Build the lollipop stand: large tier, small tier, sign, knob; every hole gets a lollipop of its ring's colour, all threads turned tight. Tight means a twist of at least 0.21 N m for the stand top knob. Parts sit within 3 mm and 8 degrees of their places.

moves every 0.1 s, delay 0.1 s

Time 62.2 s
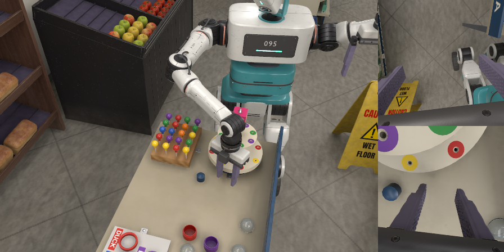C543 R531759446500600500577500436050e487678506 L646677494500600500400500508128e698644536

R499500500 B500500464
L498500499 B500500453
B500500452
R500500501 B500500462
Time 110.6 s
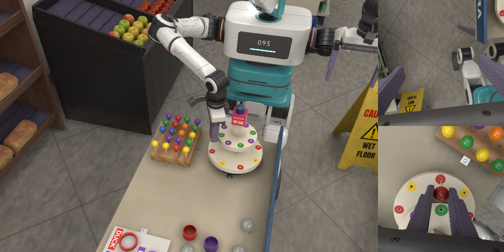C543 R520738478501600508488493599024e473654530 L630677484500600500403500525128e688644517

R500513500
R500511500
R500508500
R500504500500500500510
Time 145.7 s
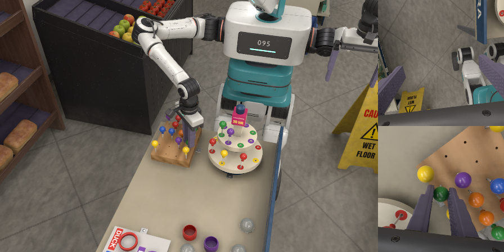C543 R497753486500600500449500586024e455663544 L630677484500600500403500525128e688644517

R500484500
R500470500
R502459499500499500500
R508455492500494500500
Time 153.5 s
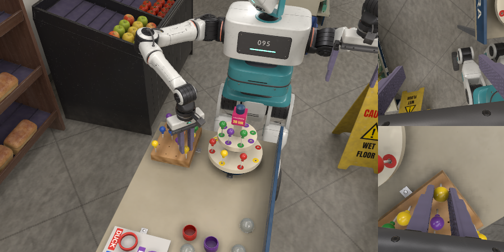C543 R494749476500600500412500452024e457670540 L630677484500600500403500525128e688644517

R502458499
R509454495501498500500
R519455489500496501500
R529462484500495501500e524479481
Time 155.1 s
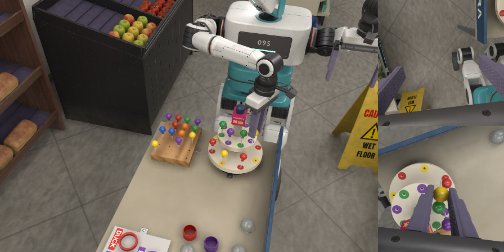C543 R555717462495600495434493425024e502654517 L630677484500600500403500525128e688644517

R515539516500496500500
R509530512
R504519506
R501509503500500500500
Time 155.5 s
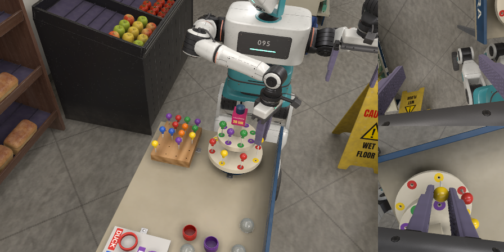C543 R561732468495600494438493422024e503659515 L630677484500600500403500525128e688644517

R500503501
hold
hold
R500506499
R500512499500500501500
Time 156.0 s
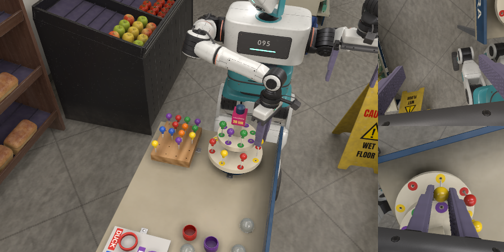C543 R561733468495600494438492422024e503660515 L630677484500600500403500525128e688644517

R499515499
R500515500
R500513500
R500511500
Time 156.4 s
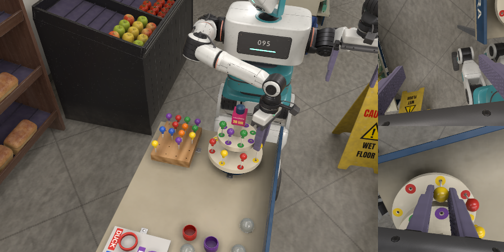C543 R561740468494600494438492422024e503663514 L630677484500600500403500525128e688644517

R500508500
R500504500500500500510
R500501500500500500509
R500501500
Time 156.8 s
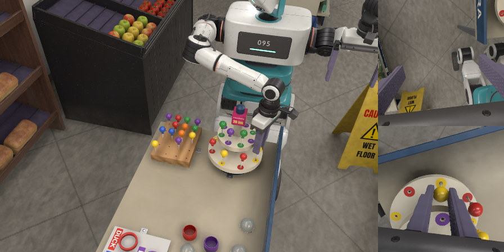C543 R561743468494600494438492422024e503664513 L630677484500600500403500525128e688644517

hold
hold
hold
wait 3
R500492500
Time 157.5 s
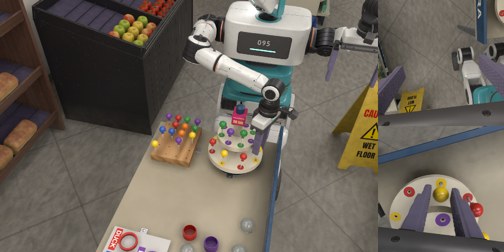C543 R561743468494600494438492422033e503664513 L630677484500600500403500525128e688644517

R500483500
R499470499
R497460497
R493454493500501500500
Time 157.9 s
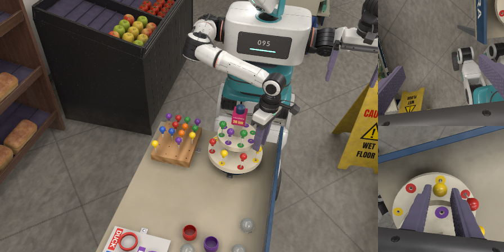C543 R561733468494600494438492422033e503658515 L630677484500600500403500525128e688644517

R486454490500503500500
R476458488501504499500
R467466488501505499500
R457481493501507499500
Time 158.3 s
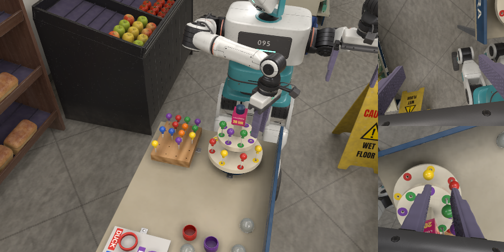C543 R553714463495600495434493425033e500652518 L630677484500600500403500525128e688644517

R451494499501508499500
R449501507501508499500
R450504513500507499500
R452506518500507499500e458501523
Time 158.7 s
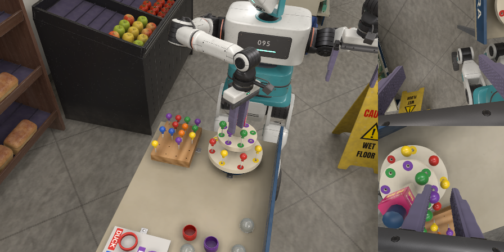C543 R531711464497600496426495433033e482652525 L630677484500600500403500525128e688644517

R454510520501508499500e461502525
R458519521502507499500
R462527521502506499500
R465532520501506499500
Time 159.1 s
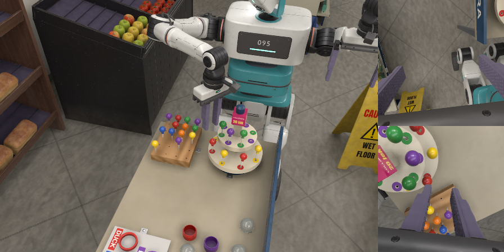C543 R511717473498600498419497441033e465656536 L630677484500600500403500525128e688644517

R466534521501506500500
R467534522501506500500
R468534522501506499500
R471532521501505499500
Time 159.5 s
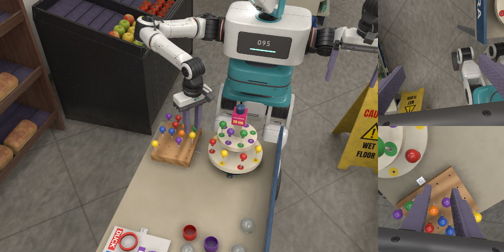C543 R498731481499600499414498448033e456662544 L630677484500600500403500525128e688644517

R475529518501505500500
R484523511501503500500
R493517505
R498509502
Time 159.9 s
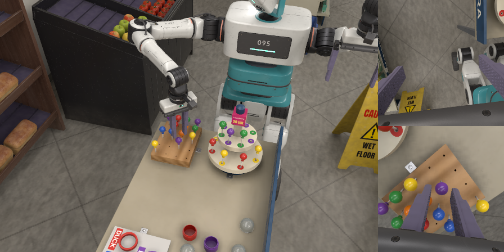C543 R487744488500600500411500454033e448669553 L630677484500600500403500525128e688644517

hold
hold
R500506499e501500498
R500513499e501500498
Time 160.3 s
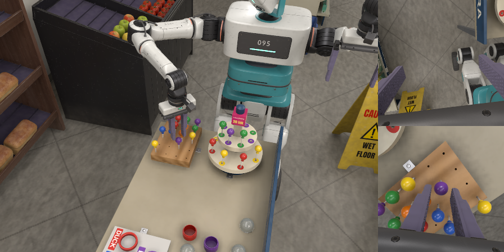C543 R486746489500600500411500454033e448670553 L630677484500600500403500525128e688644517

R500515499e501503497
R500513500
R500508500
hold
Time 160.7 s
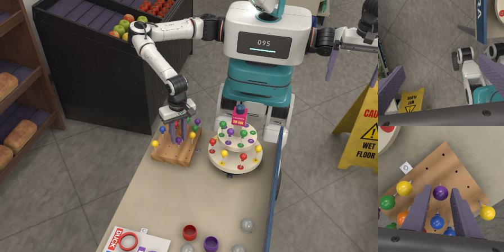C543 R486752489500600500411500454033e449671552 L630677484500600500403500525128e688644517

R500500500
R500500500500500500487
hold
hold
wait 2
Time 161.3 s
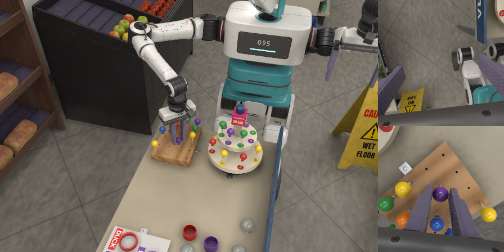C543 R486752488500600500411500454024e449671552 L630677484500600500403500525128e688644517

hold
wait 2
R500494500
R500485500
R500471500
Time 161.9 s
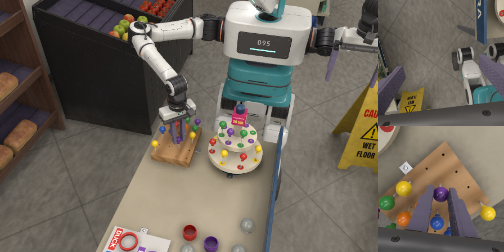C543 R486749488500600500411500454024e449670552 L630677484500600500403500525128e688644517

R502459499
R507454497500499500500
R514454493500498501500
R524458489500496501500e516478483
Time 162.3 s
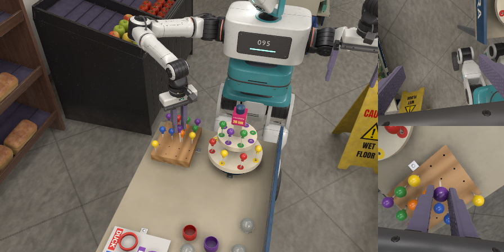C543 R489730487500600499412499453024e451663551 L630677484500600500403500525128e688644517

R531462486500494501500e520478479
R534465484499494501500e523480477
R534466484499494500500e524482478
R535465485499493500500e526482479
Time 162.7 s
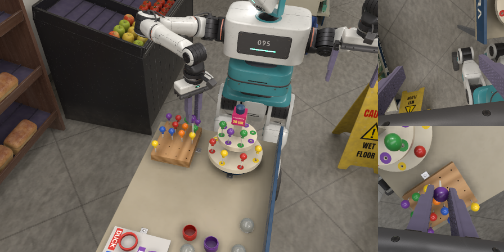C543 R504713480499600499417498445024e461654542 L630677484500600500403500525128e688644517

R535466486499493501500e529481480
R536467486499494501500
R538469486499494501500
R542477486499493501500
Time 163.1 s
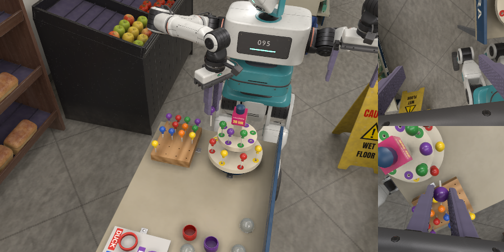C543 R518700475498600498422497438024e471647535 L630677484500600500403500525128e688644517

R546485487499492501500
R548490490498491501500
R549495494498491501500
R544507500499493501500
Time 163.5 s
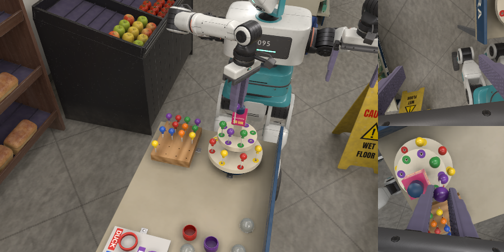C543 R542693470496600495432494427024e493643525 L630677484500600500403500525128e688644517

R537521504499494501500
R525533505499496500500
R514538505500497499500e498511495
R506531504500498499500
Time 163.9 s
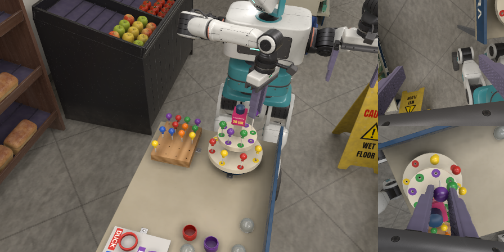C543 R554706472495600494437492423024e498646521 L630677484500600500403500525128e688644517

R503519502
R501509501
R500503500
hold
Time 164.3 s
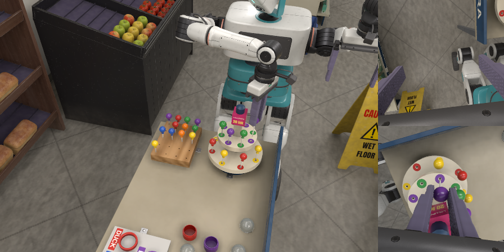C543 R555712473496600494438492422024e497648521 L630677484500600500403500525128e688644517

hold
R500506501499500502500
R500512501498500504500
R500515501
R500515500
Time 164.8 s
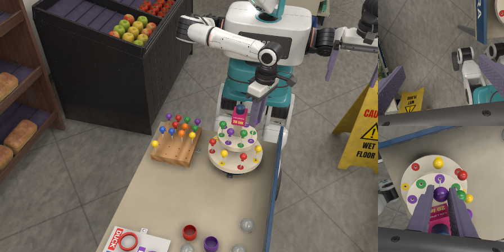C543 R555715473492599492438489422024e498649520 L630677484500600500403500525128e688644517

R500513500
R500511500
R500508500
R500505500500500500510
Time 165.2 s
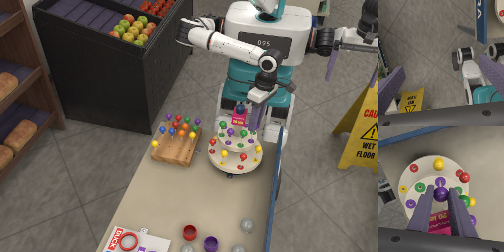C543 R555720473492599492438489422024e497651519 L630677484500600500403500525128e688644517

R500502500501500500507
hold
R500501500500500500500
hold
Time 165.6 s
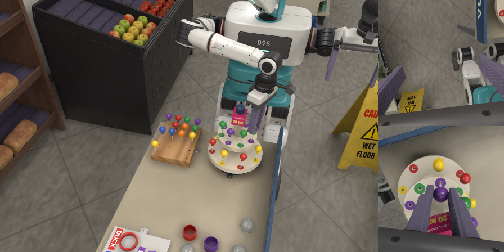C543 R555722473492599493438489422034e497652519 L630677484500600500403500525128e688644517

hold
hold
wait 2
R500493500
R500483500
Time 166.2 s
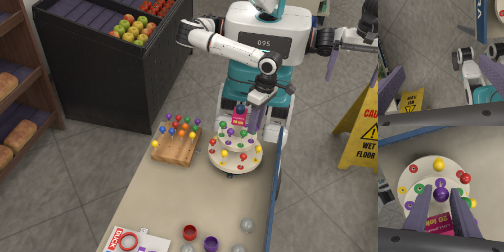C543 R555722473492599493438489422031e497651519 L630677484500600500403500525128e688644517

R500470501
R498459503500499500500
R491455509501495500500
R482458515502490500500
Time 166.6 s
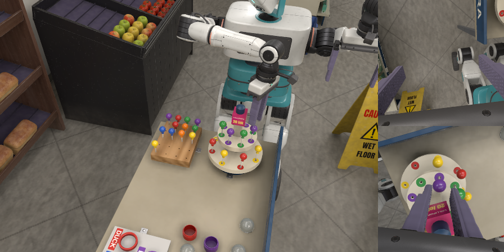C543 R554707474492599492439489421031e497644523 L630677484500600500403500525128e688644517

R471471522502485500500
R462486527503481500500
R458501527503479500500
R458513525503479500500e456512521
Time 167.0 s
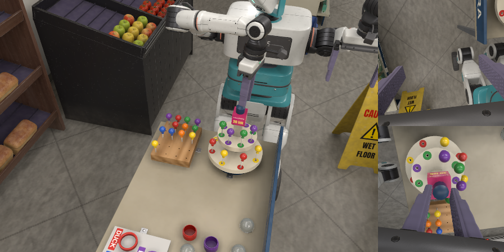C543 R540696484494600494461492408031e480644531 L630677484500600500403500525128e688645517

R460523523503481500500
R463530520503483500500
R464534519503483500500
R464534518502483500500
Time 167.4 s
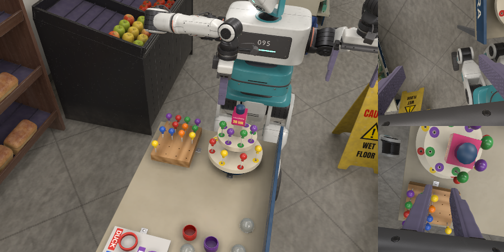C543 R522707494496600495489495401031e462653541 L630677484500600500403500525128e688644517

R464533517502484500500
R463533517502484500500
R463533517502483500500e476521532
R464532517502483500500
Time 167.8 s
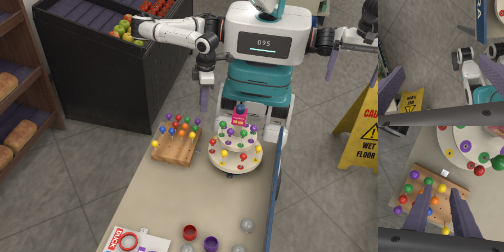C543 R506722502498600497515497401031e449664554 L630677484500600500403500525128e688644517

R464532516502483499500
R464533516502483499500
R465531515501484500500
R470528512501487500500
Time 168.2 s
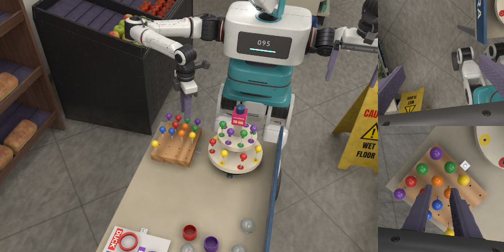C543 R489737509500600499540499408031e442674569 L630677484500600500403500525128e688644517

R482522508501492500500
R492516503500496500500
R498508501
hold
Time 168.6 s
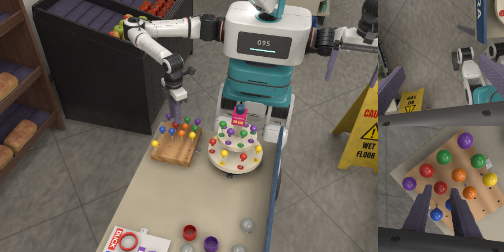C543 R482746511500600500550500413031e440677574 L630677484500600500403500525128e688644517

hold
hold
hold
R500507499
R500514499
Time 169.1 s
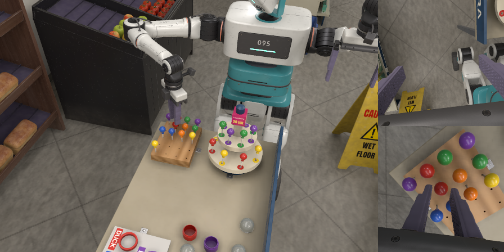C543 R482746511500600499550499413031e440678574 L630677484500600500403500525128e688644517

R500516500
R500513500
R500507500
hold
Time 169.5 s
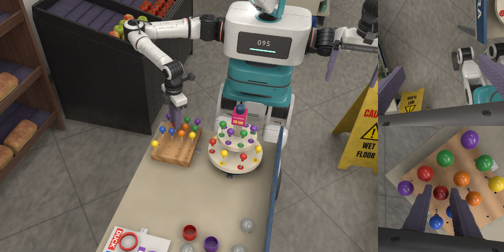C543 R482752511500600500549500413031e440679574 L630677484500600500403500525128e688644517

hold
R500500500500500500490
R500501500
hold
hold
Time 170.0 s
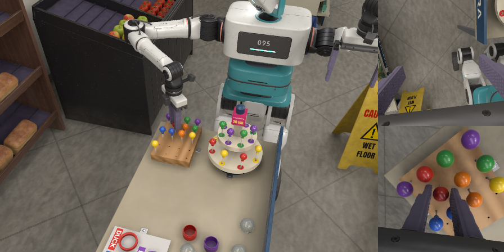C543 R482753511500600500550500413025e440679574 L630677484500600500403500525128e688644517

hold
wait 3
R500493500
R500484500
R501470500e501487500
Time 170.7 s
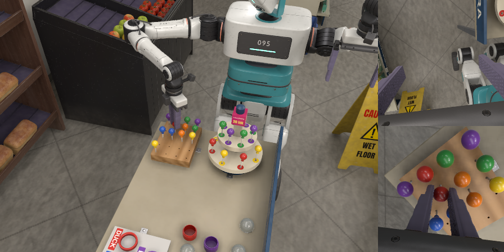C543 R482750511500600500550500413024e440678574 L630677484500600500403500525128e688644517

R502459500
R508453501501501500500
R517455502501502500500
R531467502500503500500
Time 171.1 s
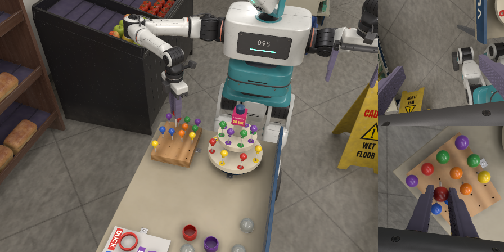C543 R485732512500600500549500413024e442671572 L630677484500600500403500525128e688645517

R543481502499505500500
R549493502499506500500
R551501502499506499500e514487467
R552505501499506498500e519487464
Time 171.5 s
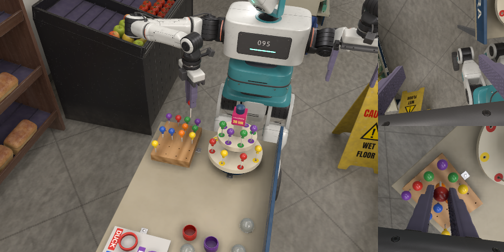C543 R501725513499600498543499410024e445667562 L630677484500600500403500525128e688645517

R552505500499506498500e523488462
R552505497499506499500e528489459
R552505495498507499500e533489459
R552505492498507499500e536491461
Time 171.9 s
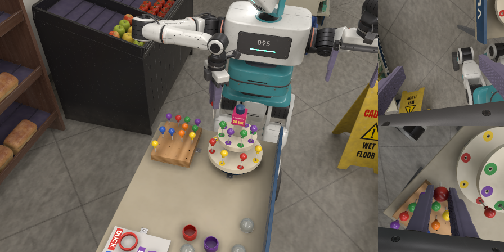C543 R528727513499600497533497406024e460660540 L630677484500600500403500525128e688644517

R551505489499506498500e540492464
R549505485499506498500
R547504479498506499500
R543505471498506499500
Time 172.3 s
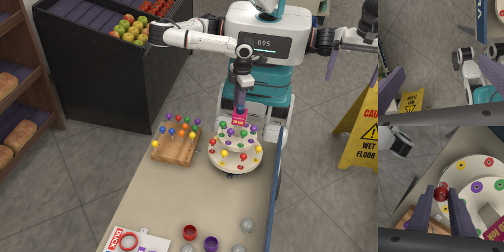C543 R550729507500600495523495403024e479657524 L630677484500600500403500525128e688644517

R536505464498506498500
R524504460498506498500
R513504460498505499500
R505505470
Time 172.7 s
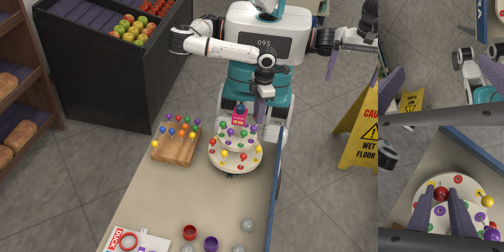C543 R564731492501600494514494401024e493659517 L630677484500600500403500525128e688644517

R500506483499502500500
R498504493
R499502497
hold
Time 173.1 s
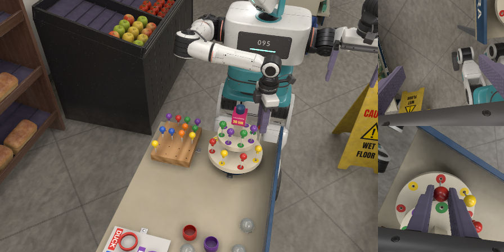C543 R565733486501600493512493401024e494661516 L630677484500600500403500525128e688644517

hold
hold
R499505500499500499500
R499511500498500498500
